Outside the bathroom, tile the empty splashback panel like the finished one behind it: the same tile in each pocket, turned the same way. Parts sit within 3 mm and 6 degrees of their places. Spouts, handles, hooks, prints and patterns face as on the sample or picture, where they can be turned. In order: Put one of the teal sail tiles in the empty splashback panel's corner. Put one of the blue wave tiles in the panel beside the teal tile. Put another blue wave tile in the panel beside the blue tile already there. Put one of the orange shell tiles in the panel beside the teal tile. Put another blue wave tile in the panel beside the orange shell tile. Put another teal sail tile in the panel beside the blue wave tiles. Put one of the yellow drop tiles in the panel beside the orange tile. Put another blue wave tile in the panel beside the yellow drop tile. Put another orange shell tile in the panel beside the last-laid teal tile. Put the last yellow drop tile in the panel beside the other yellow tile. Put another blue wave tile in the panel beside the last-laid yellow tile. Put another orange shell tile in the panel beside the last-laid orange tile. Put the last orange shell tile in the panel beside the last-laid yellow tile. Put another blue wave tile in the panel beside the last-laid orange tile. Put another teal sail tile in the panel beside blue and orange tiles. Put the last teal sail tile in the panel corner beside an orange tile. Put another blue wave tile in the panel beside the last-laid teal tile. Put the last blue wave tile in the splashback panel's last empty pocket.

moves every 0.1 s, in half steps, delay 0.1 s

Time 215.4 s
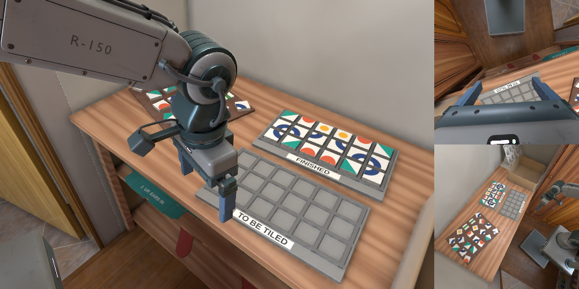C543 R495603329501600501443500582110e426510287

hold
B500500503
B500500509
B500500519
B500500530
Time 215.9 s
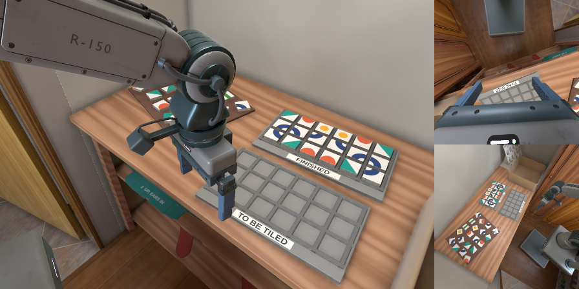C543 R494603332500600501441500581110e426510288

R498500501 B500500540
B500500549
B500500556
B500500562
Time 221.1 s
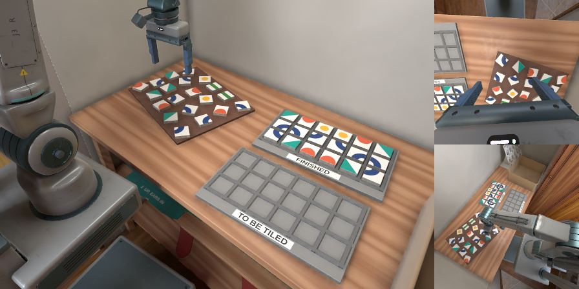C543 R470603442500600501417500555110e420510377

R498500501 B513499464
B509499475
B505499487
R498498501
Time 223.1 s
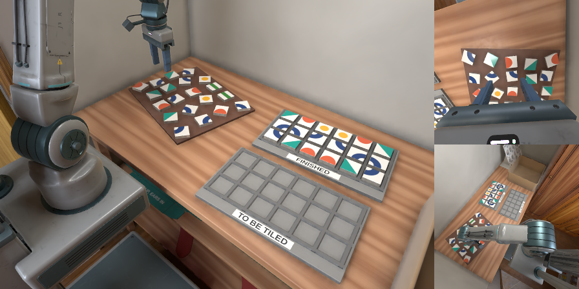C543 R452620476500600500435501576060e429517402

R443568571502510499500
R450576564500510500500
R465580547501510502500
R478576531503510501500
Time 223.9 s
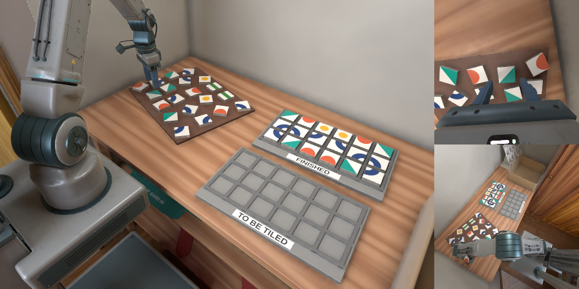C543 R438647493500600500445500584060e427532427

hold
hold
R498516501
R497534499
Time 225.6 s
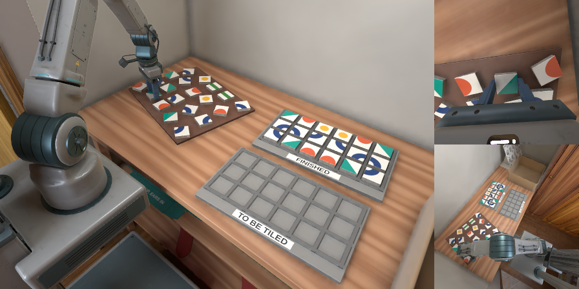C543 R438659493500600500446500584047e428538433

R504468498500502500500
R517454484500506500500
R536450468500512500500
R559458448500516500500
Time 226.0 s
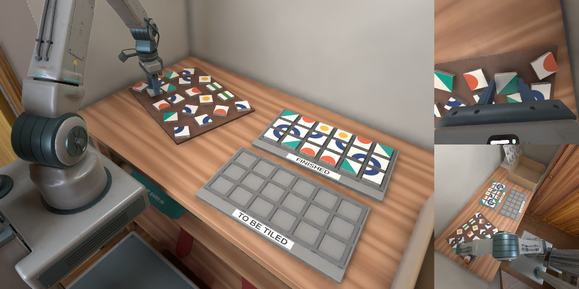C543 R440652491500600500449500586047e428534429

R574474433500518500500
R581488423500518500500
R585496422500518500500
R585498422500518500500
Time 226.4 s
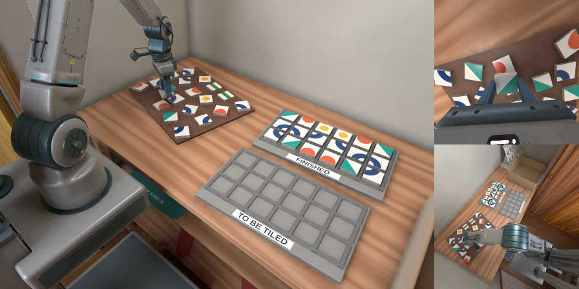C543 R455647477500600500460500592047e433527420

R585498422500518500500
R583498423500518500500
R583498423498520501500
R584500425498520501500
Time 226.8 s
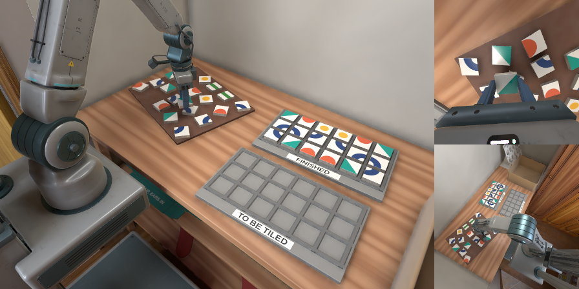C543 R473647461500600500473500596047e440524412

R585498424500518500500
R585498424500518500500
R583498423500518500500
R583500423499518498500
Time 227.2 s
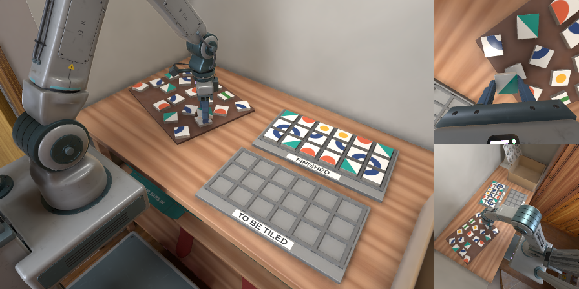C543 R491647445499600500486500599047e447524405

R583498423499518498500
R584498425500520500500
R585498424500520500500
R585500424500518500500
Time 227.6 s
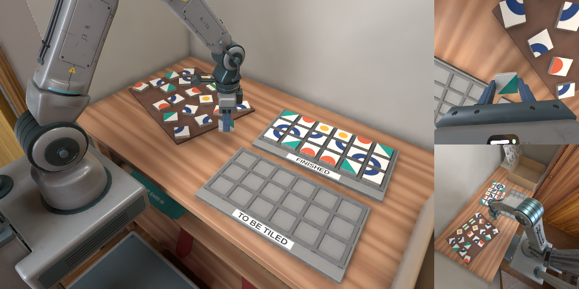C543 R509646429500600500500500600047e455525400

R583498423500518500500
R583498423500518500500
R584498425499518498500
R584500425499518498500
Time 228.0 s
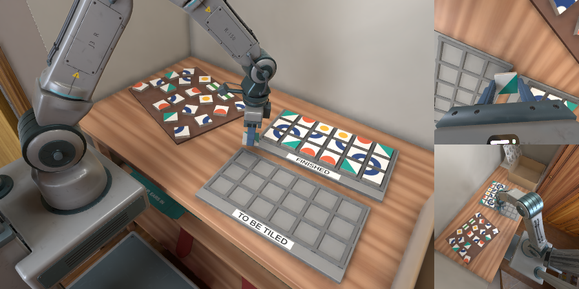C543 R527646413499600500513500599047e464528395

R584500425500520500500
R583500423500520500500
R583498423499518498500
R583498423499518498500
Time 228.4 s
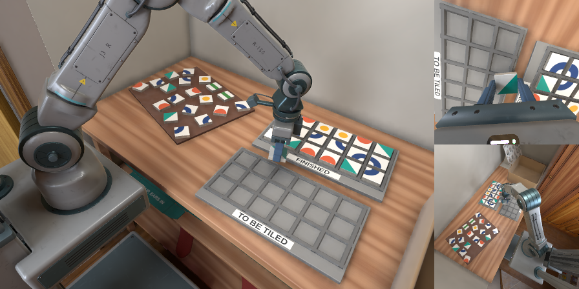C543 R545646397500600500527500596047e474534390

R584498425500518500500
R585500424500518500500
R585500424499518498500
R584500425499518498500
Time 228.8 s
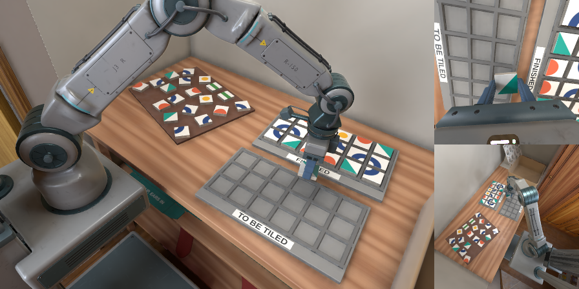C543 R565646379500600500541500591047e488546382

R582502425500518500500
R574508433500520500500
R563512442499520498500
R544514460499516498500
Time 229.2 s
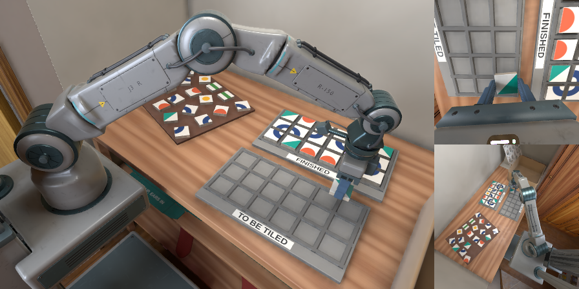C543 R580647366499600500552500585047e497557376

R527516476499510498500
R513512490500506500500
hold
hold
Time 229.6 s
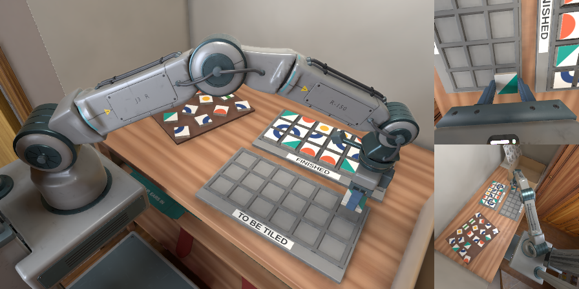C543 R585650361500600500558500581047e502566372

hold
hold
hold
R500524500
R500544500
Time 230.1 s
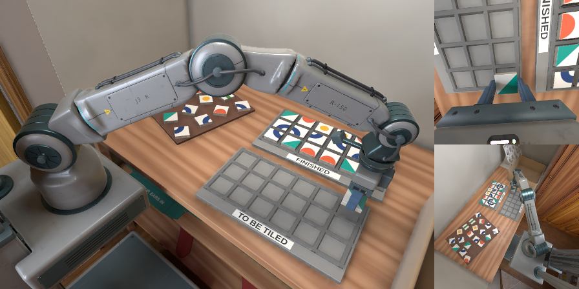C543 R585650361500600500558500581047e502566372

R500546500
R500528500
R500514500
R500506500500500500510
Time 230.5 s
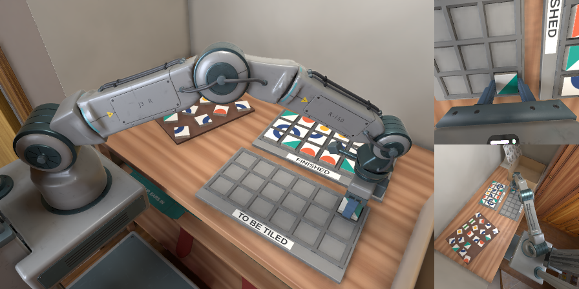C543 R585658361500600500558500581047e503570372

R500502500500500500504
R498498501
R498486501
R497470503
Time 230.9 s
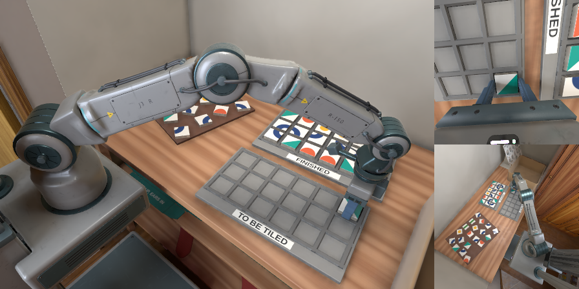C543 R585658361500600500558500581051e503570372

R491458519500494500500
R479454539500488500500
R466464566500486500500
R454476584500484500509
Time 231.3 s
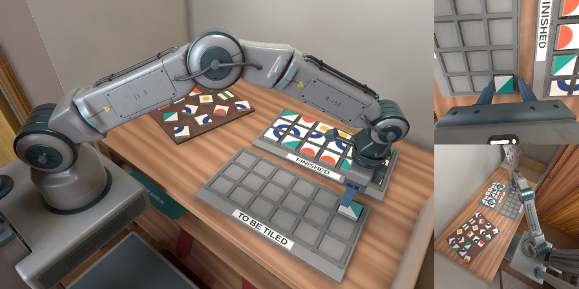C543 R582650367500600500554500584051e500564374

R450490594500482500500
R448494595500482500500
R450498594500482500500
R450498594500482500500
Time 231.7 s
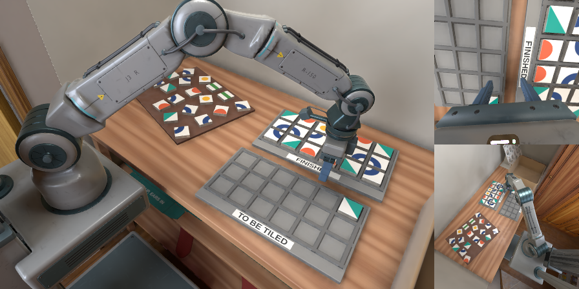C543 R571647386500600500543500590060e493553384

R448500595500482500500
R448498595500482500500
R450498594500482500500
R450498594501482502500
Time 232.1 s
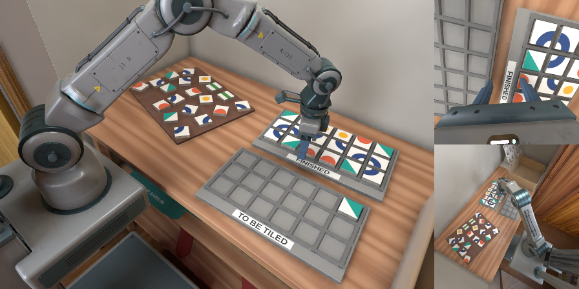C543 R560647406501600500530500595060e485546393

R451500596501482502500
R450500594500482500500
R450500594500482500500
R448498595500482500500
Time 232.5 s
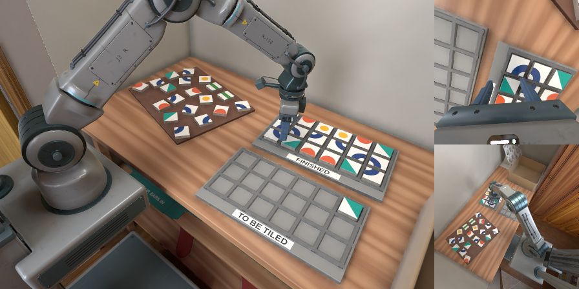C543 R548647429500600500516500599060e477543404

R451498596500482500500
R451498596500482500500
R450498594500482500500
R450500594500482500500
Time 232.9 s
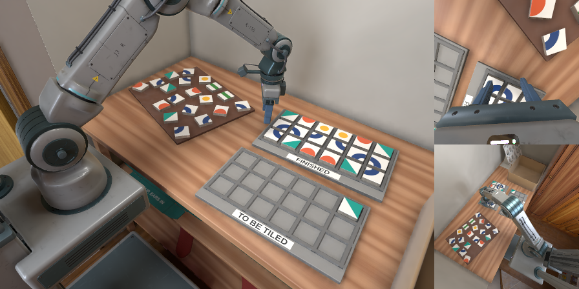C543 R539647446500600500504500600060e473543410

R448502595500482500500
R450504594501482502500
R454506584501480502500
R464510569500482500500
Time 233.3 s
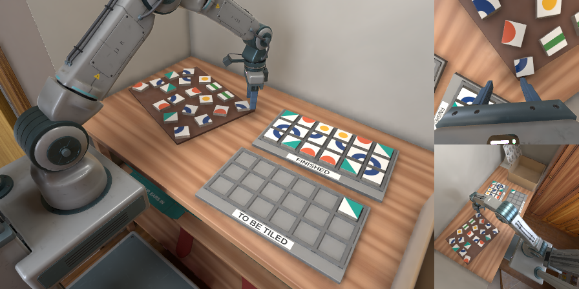C543 R528647466500600500491500600060e468545418

R475516549500484500500
R484518530500488500500
R493512514
hold
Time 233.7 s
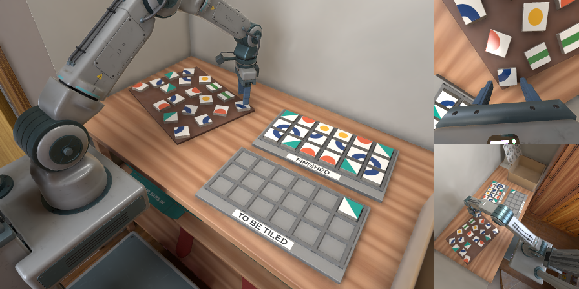C543 R523650475500600499480500598060e466549424

hold
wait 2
R502522499
R502542499
R502544499
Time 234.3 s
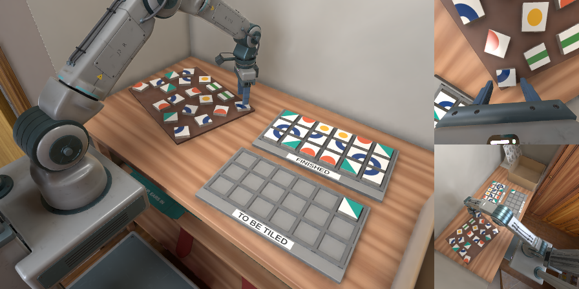C543 R523652475500600500480500598060e467550425

R500526500
R499514498
R500506500
hold
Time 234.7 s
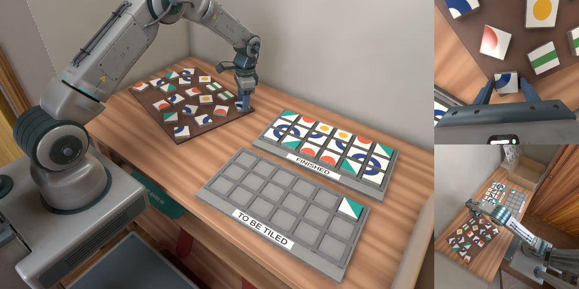C543 R523659475500600500480500598060e468553426

R500500500500500500460
R500500500500500500460
R500500500500500500460
R500500500500500500490
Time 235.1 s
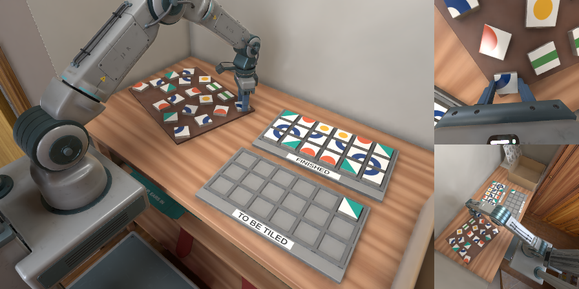C543 R523659475500600500480500598047e468553426

R500498500500500500490
R500484500500500500490
R501468497
R509454479502506499500
R519450456500510500500
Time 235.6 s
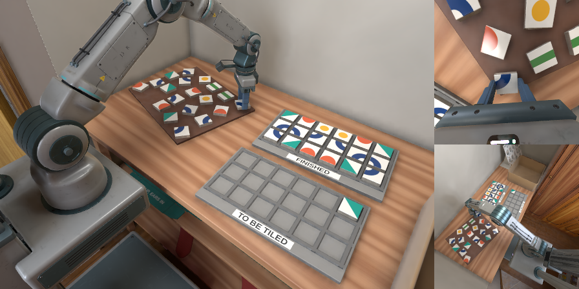C543 R523656475500600500480500598047e467552425

R530458427500514500500
R539474406500518500500
R543490394500520500500
R543496394500518500500
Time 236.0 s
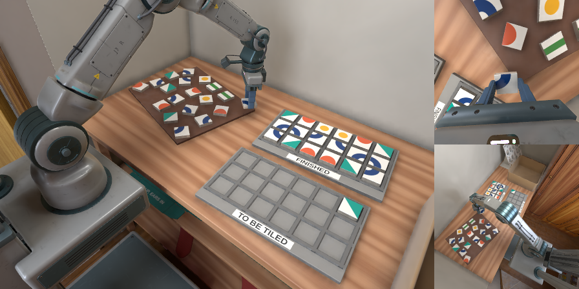C543 R530647459500600500492500600047e469543415

R541498394498518501500
R543500394498518501500
R543500394500518500500
R543498394500518500500
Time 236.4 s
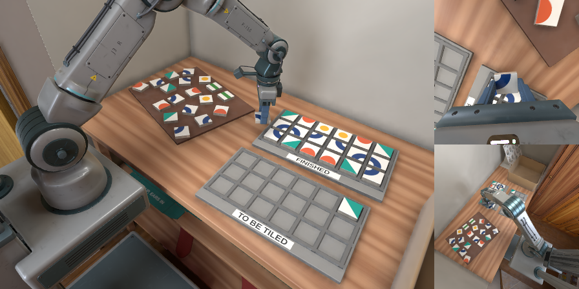C543 R538647439500600500504500600047e472541408

R543498394500518500500
R544500396500518500500
R542500396500518500500
R541498394500518500500
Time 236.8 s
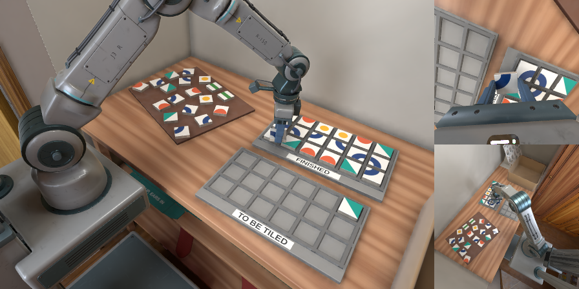C543 R548647417500600500517500599047e477540398

R543498394500518500500
R543500394500518500500
R544500396500518500500
R542498396499518498500
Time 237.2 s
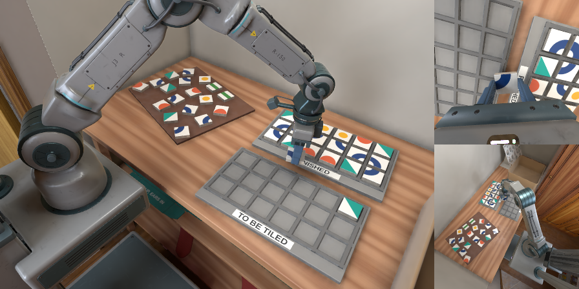C543 R558647392500600500531500595047e484543387

R544498396499518498500
R544498396500518500500
R543502394500518500500
R542504396500518500500
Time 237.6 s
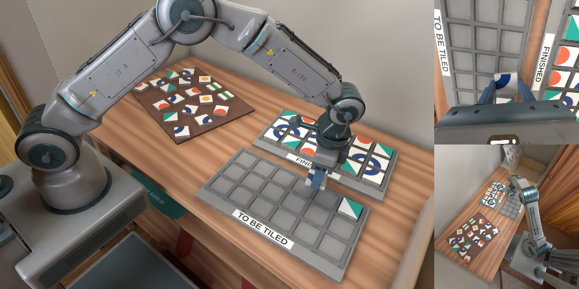C543 R566647373500600500542500591047e489547379

R537506407500518500500
R533510422497518499500
R523516445497516499500
R512518467500512500500
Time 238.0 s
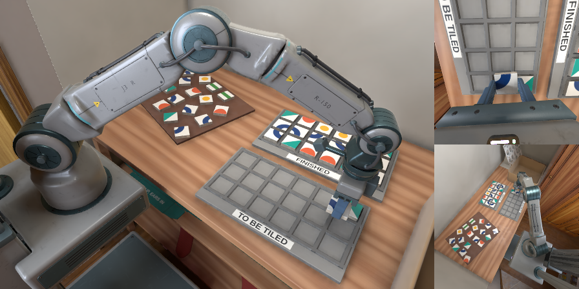C543 R574648353500600500554500584047e496554370

R507512484
hold
hold
hold
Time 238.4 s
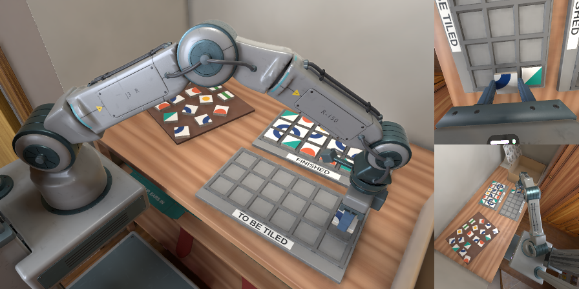C543 R576651348500600500558500581047e498558367

R500518500
R498536501
R498540501500502500500
R499526498
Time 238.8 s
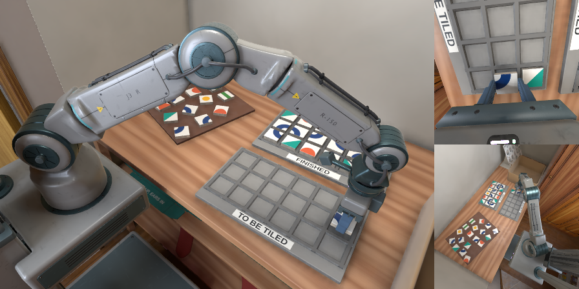C543 R576655348500600500558500581047e499560367

R499514498
R500506500500500500510
R500502500500500500504
R500498500
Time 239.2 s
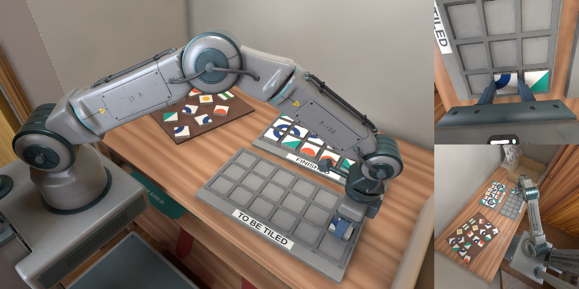C543 R576658348500600500559500581048e500561367

R500484500
R497470503500498500500
R481456517500494500500
R460454534500490500500
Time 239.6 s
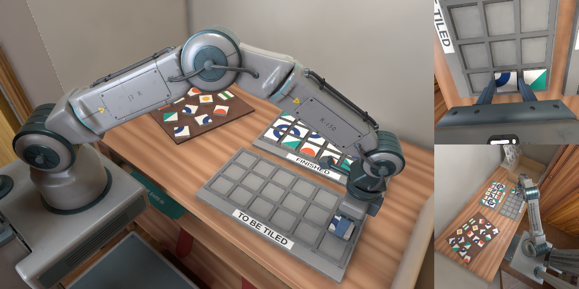C543 R576655348500600500559500581051e499560367

R438462554500486500500
R423478566500484500509
R416490574500482500500
R414496574500482500500
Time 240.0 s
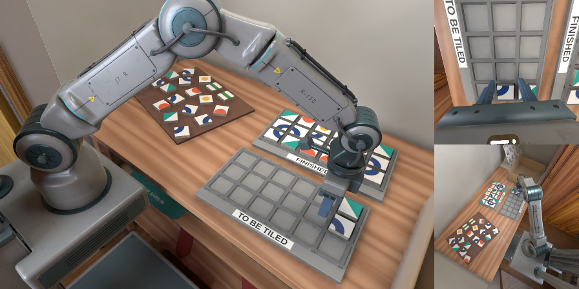C543 R564648358500600500551500586051e490546373

R412498575501482502500
R413498573501482502500
R413498573500482500500
R413498573500482500500
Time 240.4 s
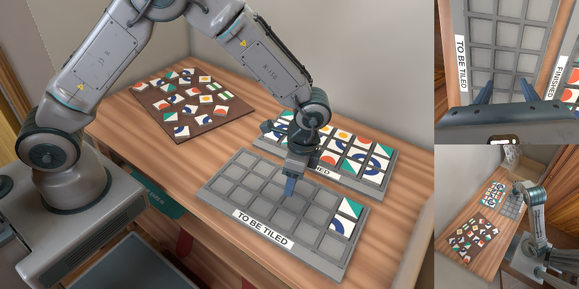C543 R546648374500600500539500592060e478534380

R414498574501482502500
R416498574501482502500
R416498574500482500500
R414498574500482500500
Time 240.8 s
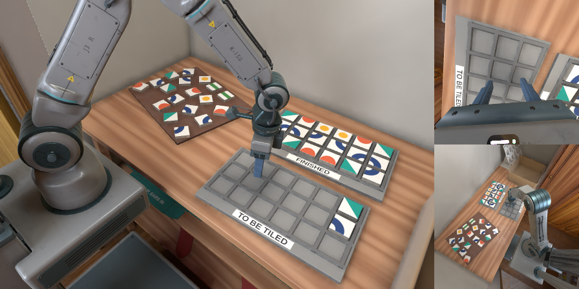C543 R525647391500600500525500597060e463525386

R414498574501482502500
R413498573501482502500
R413498573500482500500
R413498573500482500500
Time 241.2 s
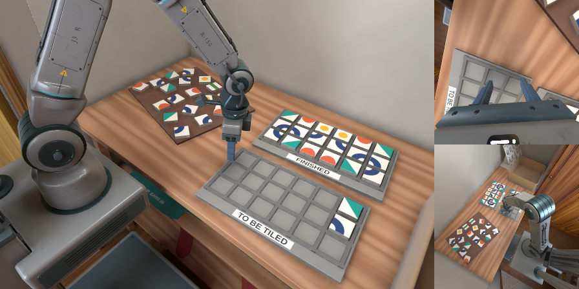C543 R509647405500600500513500599060e455521389

R416498574500482500500
R416500574499482503500
R414500574501482502500
R416502574500482500500
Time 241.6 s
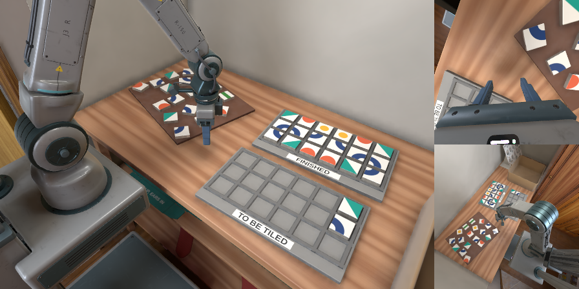C543 R491647420500600500500500600060e445518393

R423506564500482500500
R434510555501484502500
R455516538501486502500
R473518524500488500500
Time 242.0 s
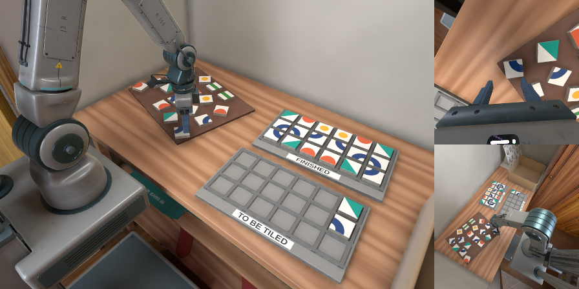C543 R474648434500600500487500599060e439518398

R487512512
hold
hold
hold
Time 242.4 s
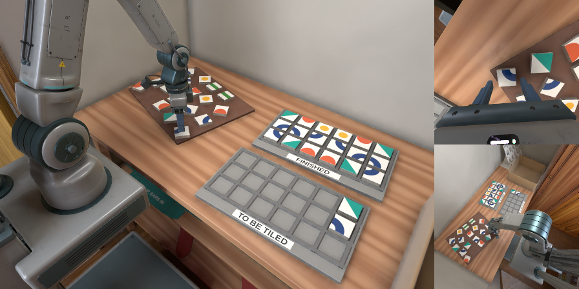C543 R470651437500600500482500598060e438519401

R500524500
R502544499500498500500
R503544501
R503526501
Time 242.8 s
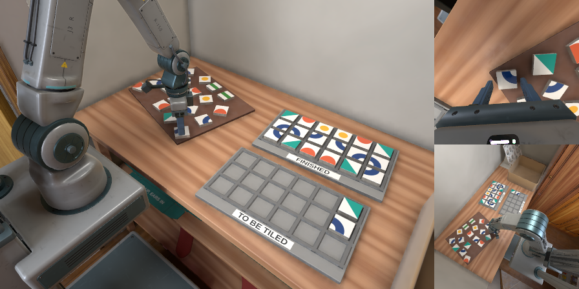C543 R470655437500600500481500598060e441521404

R500512500
R500506500
hold
hold
